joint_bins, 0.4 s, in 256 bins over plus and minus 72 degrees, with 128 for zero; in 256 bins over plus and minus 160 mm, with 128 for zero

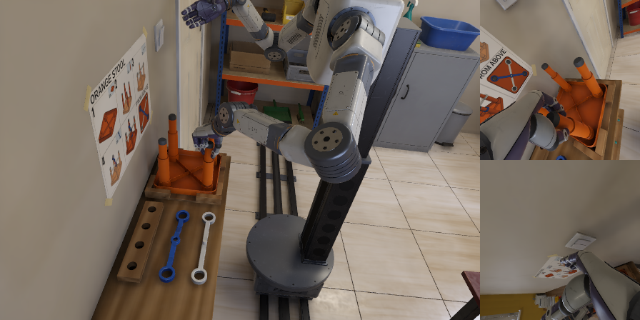R joints 26 32 -12 124 -105 56 -81, 505 -66 544, -3 99 14, 90 8 -43, 96, tips 15 -12 123, 21 106 124, 4 106 125, -13 107 122, -28 104 102. L joints 27 66 -58 121 46 -43 16, 426 223 183, 0 1 -100, -77 64 1, 19, tips 15 -30 124, 24 -64 125, 6 -64 125, -10 -41 59, -21 -40 53. Torso joints 886. Base. Camera 347 1073 839, -2 -78 -62, -99 -5 10

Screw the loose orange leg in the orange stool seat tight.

128 128 128 128 128 128 128 255 128 128 128 128 128 128 128 128 128 128 128 128 128 128 128 156 125 105 109 197 124 32 11 128 131 129 128 126 128 128 127 128 128 127 127 128 127 127 129 128 128 128
